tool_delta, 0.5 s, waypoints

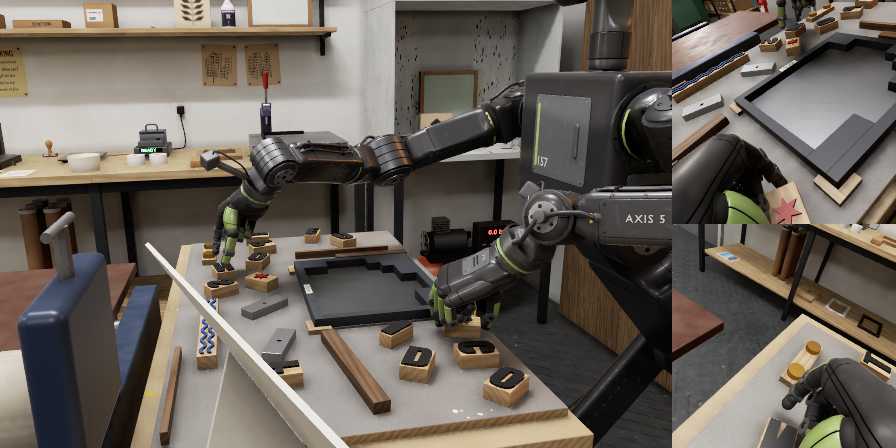R -220 325 1020, -30 94 -14, -40 1 92, 40, tips 15 9 124, 15 84 125, 6 44 75, -10 40 66, -21 39 60. L 177 353 771, 7 94 34, 98 0 -20, 32, tips 15 -14 125, 15 -79 126, 6 -44 74, -10 -40 66, -21 -39 60. Base. Camera 386, 0 26 97, 100 2 0

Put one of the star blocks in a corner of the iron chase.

R500500500500500500501t499500500i500500500m500500500r500500500l500500500 L500500501500500500482t501484498i501516498m500500496r500500496l501500496 B500500500
